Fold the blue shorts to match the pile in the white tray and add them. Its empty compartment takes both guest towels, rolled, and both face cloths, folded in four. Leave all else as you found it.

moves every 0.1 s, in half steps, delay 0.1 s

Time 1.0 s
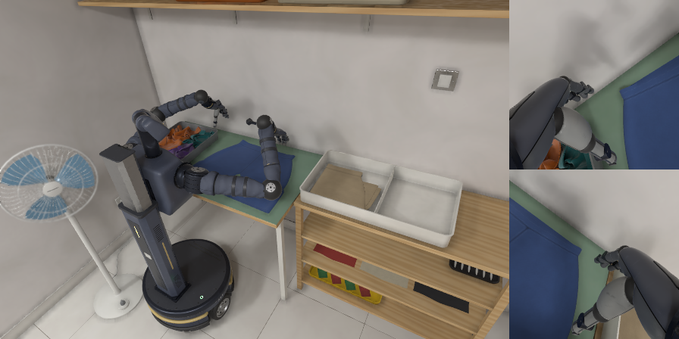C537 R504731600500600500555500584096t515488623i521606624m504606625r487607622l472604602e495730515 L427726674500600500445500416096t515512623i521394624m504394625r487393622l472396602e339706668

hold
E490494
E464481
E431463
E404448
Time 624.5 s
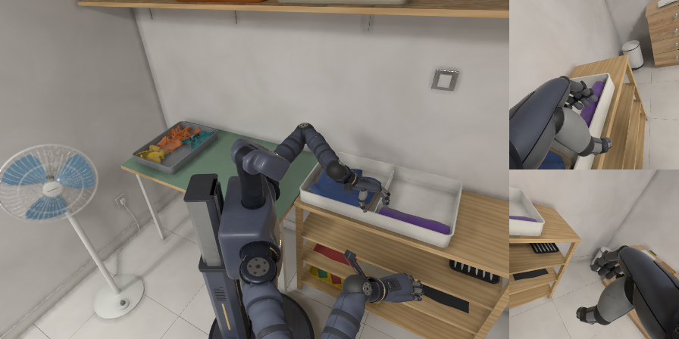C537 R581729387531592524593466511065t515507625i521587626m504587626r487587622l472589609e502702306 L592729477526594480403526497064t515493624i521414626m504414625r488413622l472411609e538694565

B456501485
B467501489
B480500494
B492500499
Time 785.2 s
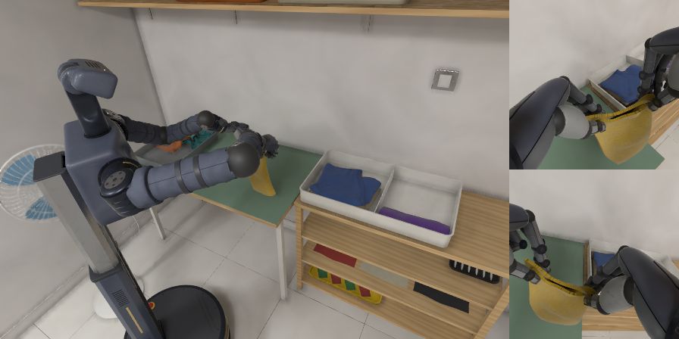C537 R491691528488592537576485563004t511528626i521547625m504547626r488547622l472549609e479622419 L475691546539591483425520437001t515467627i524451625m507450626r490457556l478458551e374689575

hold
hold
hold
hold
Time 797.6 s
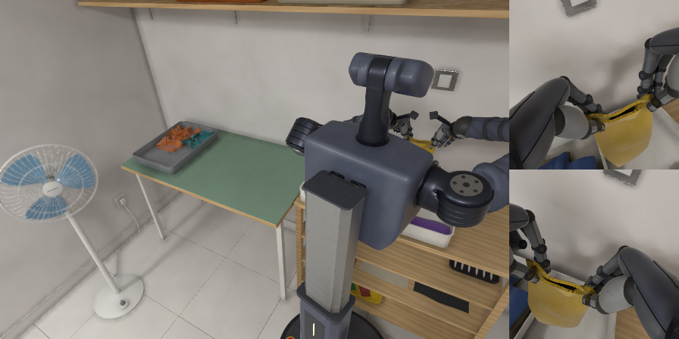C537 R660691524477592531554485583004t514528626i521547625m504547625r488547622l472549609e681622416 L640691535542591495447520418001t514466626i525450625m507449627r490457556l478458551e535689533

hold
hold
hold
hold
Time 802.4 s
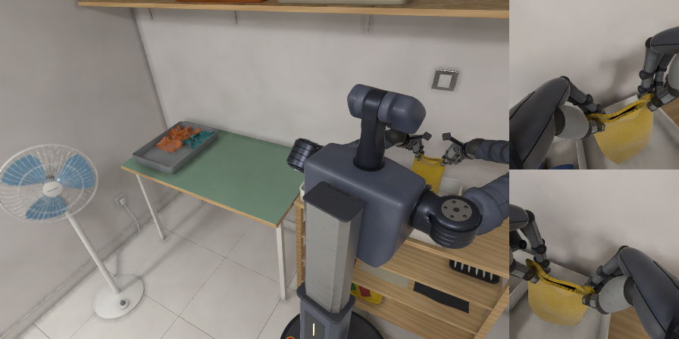C537 R677715523477592531553485584004t514528626i521547625m504547625r488547622l472549609e682640415 L656715535542591495448520417001t514466626i525450625m507449627r490457556l478458551e549708529

R500518500e497520500 L500518500e506526503
hold
hold
hold
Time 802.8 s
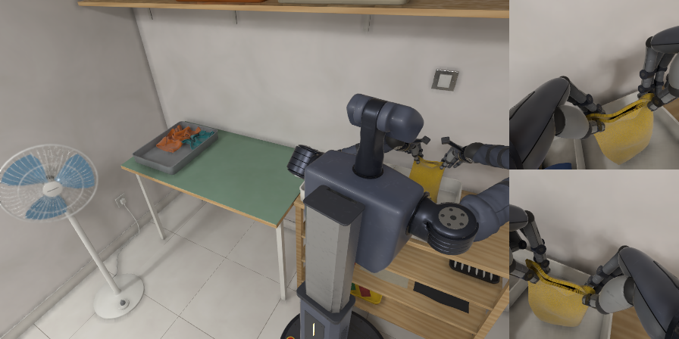C537 R677718523477592531553485583004t514528626i521547625m504547625r488547622l472549609e681645415 L656718535542591495448520417001t514466626i525450625m507449627r490457556l478458551e550713530

hold
R500502500
hold
hold
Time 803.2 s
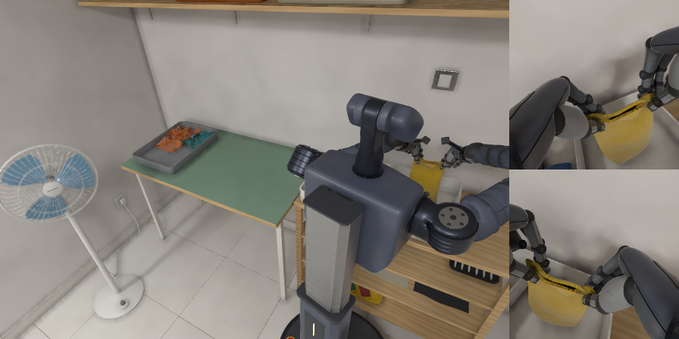C537 R677718523477592531553485584004t514528626i521547625m504547625r488547622l472549609e681645415 L656718535542591495448520417001t514466626i525450625m507449627r490457556l478458551e550713530

hold
R500508500 L500506500
R503516503 L503514503
R504522507 L504522507501500501500
R504526510499500499500 L506526509
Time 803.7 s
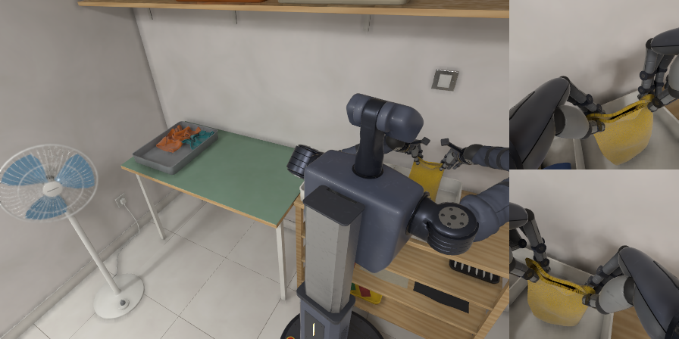C537 R677721524477592531553485584004t514528626i521547625m504547625r488547622l472549609e682647416 L656721536541591496448520417001t514466626i525450625m507449627r490457556l478458551e549714529

R504528510 L506528511
R507526510 L506528511
R510526513 L507526513
R510526516 L510524516
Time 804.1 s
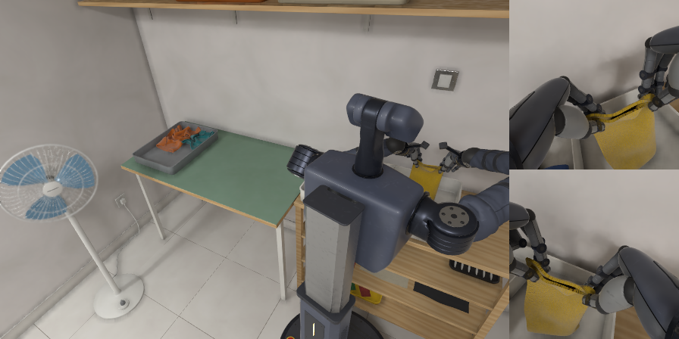C537 R678726526478593530553485584004t514528626i521547625m504547625r488547622l472549609e681650418 L658726538541591496447520417001t514466626i525450625m507449627r490457556l478458551e549715528

R511524517 L511524517
R513522518e496526518 L511524517
R511520520e497532514 L510522518
R511522517e499538510 L510522518
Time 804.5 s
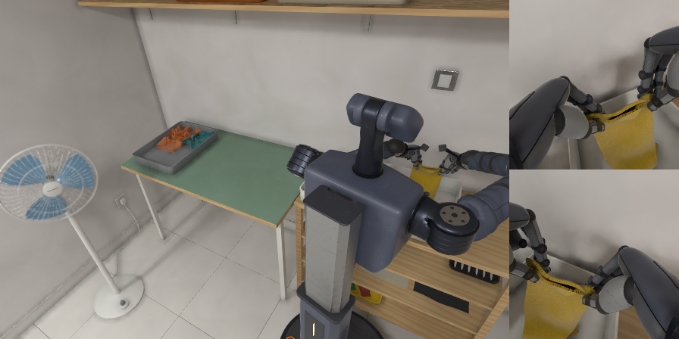C537 R681731530477593530553485584004t514528626i521547625m504547625r488547622l472549609e680655422 L660731542541591496448520417001t514466626i525450625m507449627r490457556l478458551e549716527

R511522517 L510522518
R513524518501500499500 L510522518501500499500
R511522520e493528516 L510522518
R511522517503500497500e496538510 L510524518503500497500e501502496
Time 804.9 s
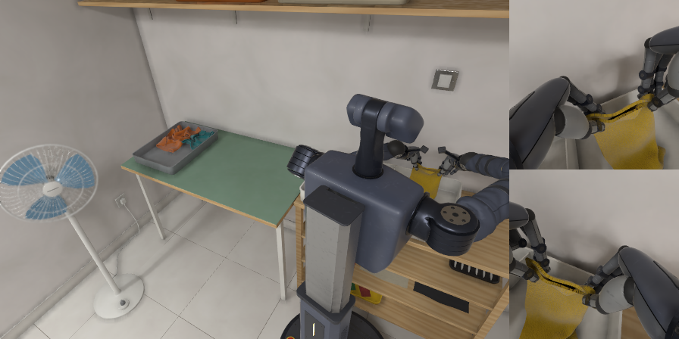C537 R683736534478593531552485584004t514528626i521547625m504547625r488547622l472549609e679661426 L663736546542591496447521417001t514466626i525450625m507449627r490457556l478458551e550716527

R513522516504500499500e494532511 L511522517e504498499
R513522516504500499500 L511522517504500499500
R513522518 L511522517
R511522520503500497500e487530516 L510522518503498497500
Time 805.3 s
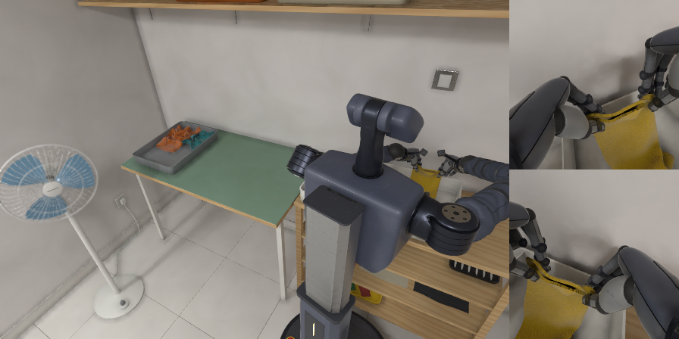C537 R686741538479592533552482583004t514528626i521548625m504547625r488547622l472549609e677668429 L665741550543590498448523418001t514466626i525450626m507449627r490457556l478458551e551716526

R510522518e489540511 L508522520503498497500
R513524516504500499500 L510522518503500497500
R514522517506500497500 L511522517504500499500
R513522518 L511522517504500499500
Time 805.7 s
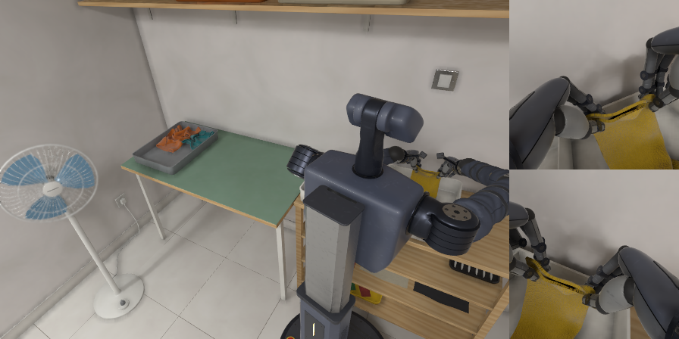C537 R688746542480591535552480583004t514528626i521548625m504547625r488547622l472549609e675675432 L668746554544590500448526418001t514466626i525450626m507449627r490457556l478458551e553717525

R511522520503502497500 L510522516504500496500
R510524518506500497500 L508522517504500496500
R511522517506500497500 L508524517504500499500
R513524516504500496500 L511522517504500499500
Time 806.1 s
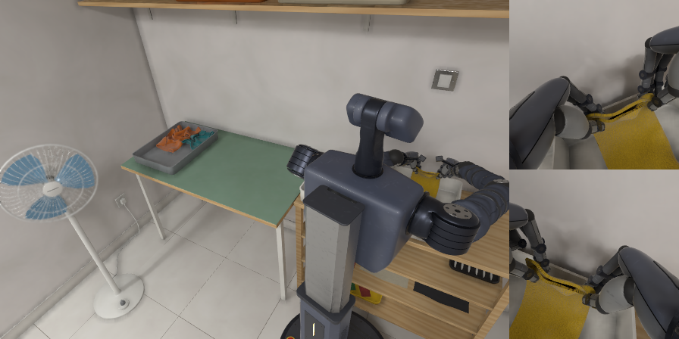C537 R691751546481591538551476582004t514528626i521548625m504547625r488547622l472549609e671683435 L670751558546589503449529419001t514466626i525450626m507449627r490457556l478458551e555718523

R510518513 L510518513504500499500
R506514509 L504512510503500497500
R503506503501502499500
hold
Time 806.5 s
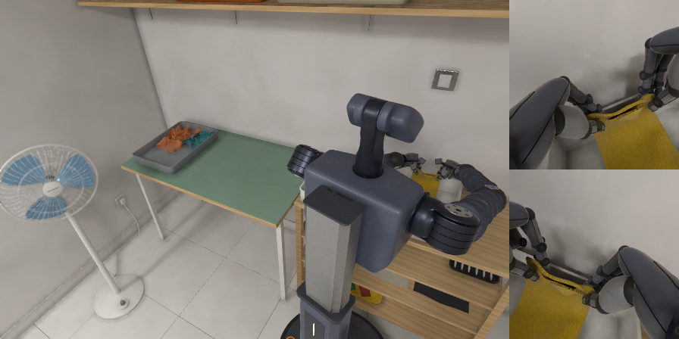C537 R692755548483590539551474582004t514528626i521548625m504547625r488547622l472549609e665691438 L672755560547588505449532420001t514466626i525450626m507449627r490457556l478458551e557718522

hold
hold
R500488500 L499492499
R497478497499498501500 L497480494499500501500
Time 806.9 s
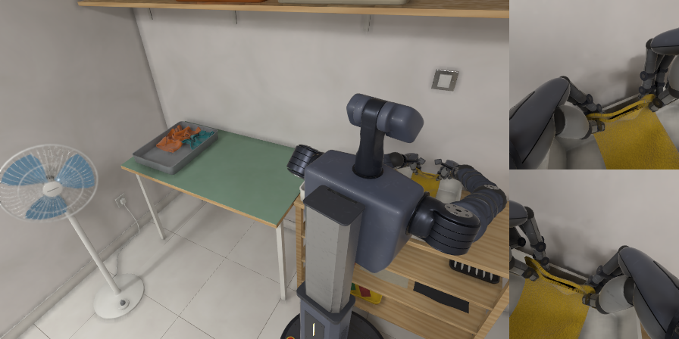C537 R692754548484590540552474581004t514528626i521548625m504547625r488547622l472549609e666690438 L672754560547588505449532420001t514466626i525450626m507449627r490457556l478458551e557718522

R496466493 L496468493497500503500
R493462490497500503500 L494462491497500503500
R496458490497500503500t502520494i499493497 L494458491496500501500
R494460491497500503500t502522494i499492497m501496498e521452490 L494458491496500501500e494486517
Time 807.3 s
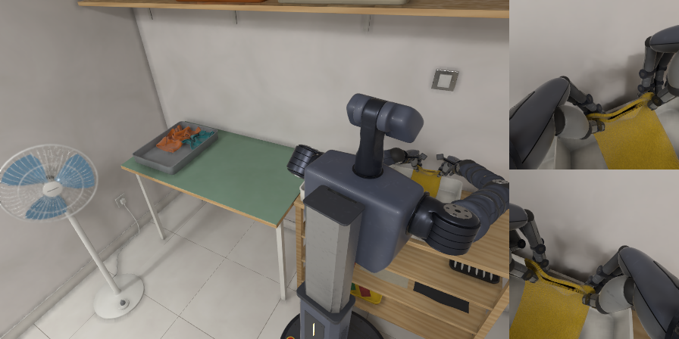C537 R692748547482591538552475582004t514528626i521548625m504547625r488547622l472549609e670684436 L671748559546589503449529419001t514466626i525450626m507449627r490457556l478458551e556717524

R494460491497500503500t503524493i499491497 L496458493497500503500e497484517
R494458491497500503500t503526492i499490496m501495497 L496460493497500503500e499486513
R494458491496498501500t503527491i498489495 L496460493496500501500e500486511
R496458493496498501500t503525492i498489495 L496458493496500501500
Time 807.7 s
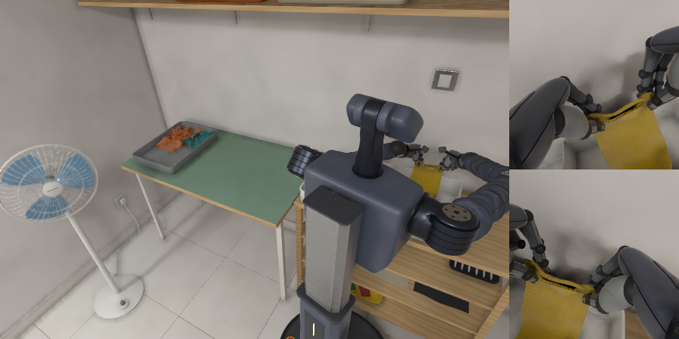C537 R691739545481591537552478582004t514529626i522548625m504547625r488547622l472549609e673674434 L670739557545589501449527418001t514466626i525450626m507449627r490457556l478458551e555714527

R494456494497500503500t502519495i498493497m500497499 L497458494497500503500
R497456494497500503500t502517495 L497458494497500503500
R497458494497500503500 L497458494
R496458493497500503500 L497460494497500503500
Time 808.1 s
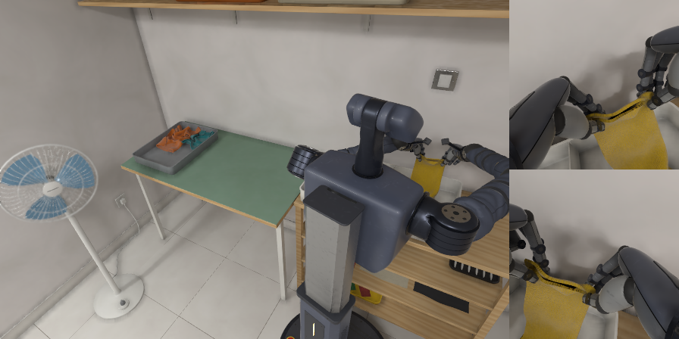C537 R690730544479591535552481583004t514529626i521549625m504547626r488547622l472549609e676668431 L669730556543590499448524418001t514466626i525450626m507449627r490457556l478458551e556711529

R497458494496500501500 L497458494496500501500
R496456496 L499458496496500501500
R496456496497498503500e503472494 L497458497
R497460497 L497458497499500501500
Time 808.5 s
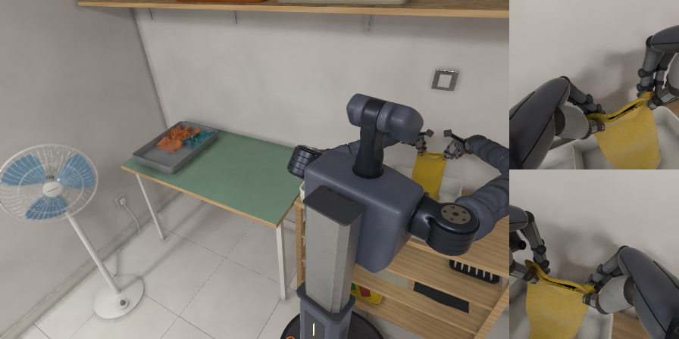C537 R689721543478592533553483583004t514529626i521549625m504547625r488547622l472549609e677662430 L668721555542591497448521417001t514466626i525450626m507449627r490457556l478458551e557708530

R499468499499500501500 L497468497497500503500
R499478499497500500500 L499476499
R501488499 L500488500
hold
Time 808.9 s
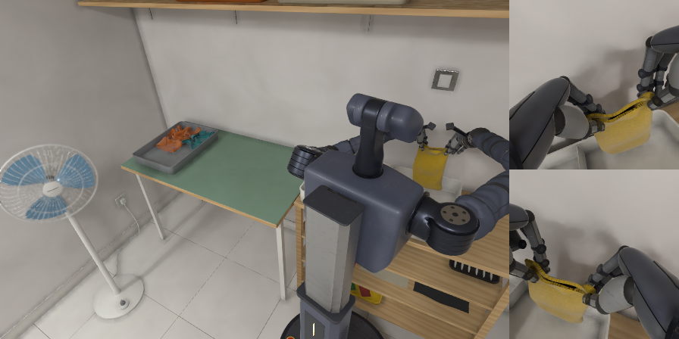C537 R689714542477592531552485584004t514529626i521549625m504547625r488547622l472549609e677658429 L668715554541591496448520417001t514466626i525450626m507449627r490457556l478458551e559704532

hold
hold
R499498499
hold
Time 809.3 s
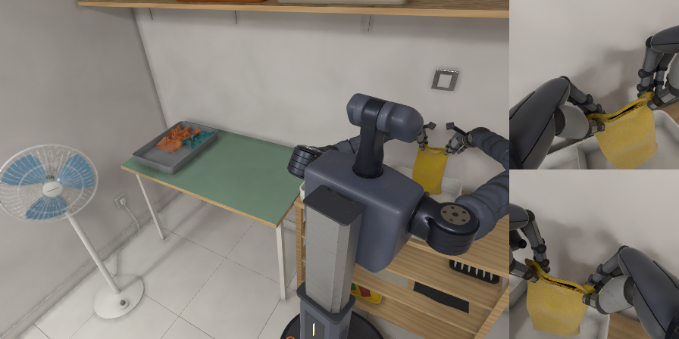C537 R689714542477592531552485584004t514529626i521549625m504547625r488547622l472549609e677658429 L668715554541591496448520417001t514466626i525450626m507449627r490457556l478458551e559704532

hold
hold
hold
hold
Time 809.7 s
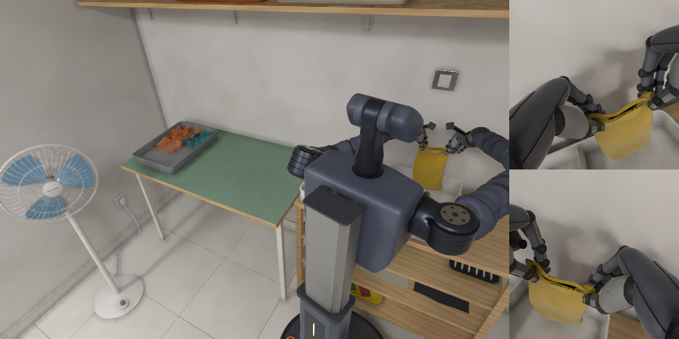C537 R689714542477592531552485584004t514529626i521549625m504547625r488547622l472549609e677658429 L668715554541591496448520417001t514466626i525450626m507449627r490457556l478458551e559704532

hold
R500500500
hold
hold
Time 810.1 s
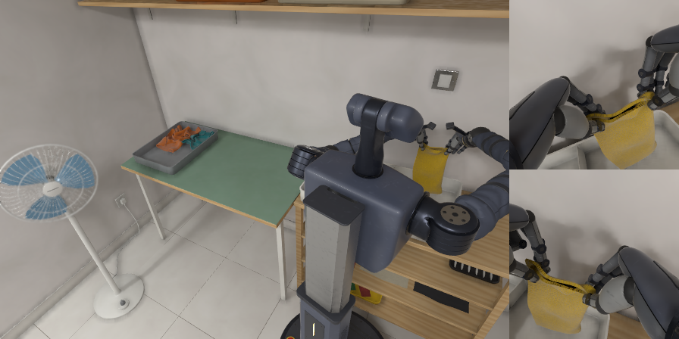C537 R689714542477592531552485584004t514529626i521549625m504547625r488547622l472549609e677658429 L668715554541591496448520417001t514466626i525450626m507449627r490457556l478458551e559704532

hold
hold
hold
hold
